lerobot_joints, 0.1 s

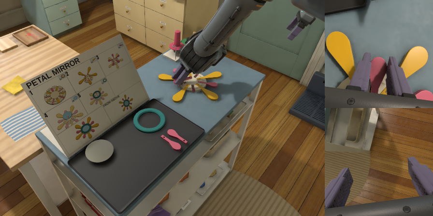R joints 5 60 -26 101 -58 -19 -130, 404 -342 136, 22 29 -93, 74 -67 -3, 94. L joints 20 22 -67 74 61 -98 -97, 405 286 44, 3 60 -80, 100 -4 0, 28. Torso joints 662. Base. Camera -431 747 813, 64 -30 -71, -42 -91 0
{"right_j1.pos": 4.7, "right_j2.pos": 59.8, "right_j3.pos": -25.8, "right_j4.pos": 101.2, "right_j5.pos": -58.4, "right_j6.pos": -18.9, "right_j7.pos": -130.4, "right_grip.pos": 100, "left_j1.pos": 19.7, "left_j2.pos": 22.1, "left_j3.pos": -66.9, "left_j4.pos": 73.7, "left_j5.pos": 60.6, "left_j6.pos": -97.8, "left_j7.pos": -96.6, "left_grip.pos": 30, "t1.pos": 661.9, "forward.pos": 0.0, "left.pos": 0.0, "turn_left.pos": 0.0}

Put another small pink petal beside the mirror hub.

{"right_j1.pos": 4.7, "right_j2.pos": 59.8, "right_j3.pos": -25.8, "right_j4.pos": 101.2, "right_j5.pos": -58.4, "right_j6.pos": -18.9, "right_j7.pos": -130.4, "right_grip.pos": 100, "left_j1.pos": 17.1, "left_j2.pos": 23.0, "left_j3.pos": -61.8, "left_j4.pos": 73.7, "left_j5.pos": 59.1, "left_j6.pos": -94.4, "left_j7.pos": -98.5, "left_grip.pos": 20, "t1.pos": 661.8, "forward.pos": 0.0, "left.pos": -0.2, "turn_left.pos": 0.0}
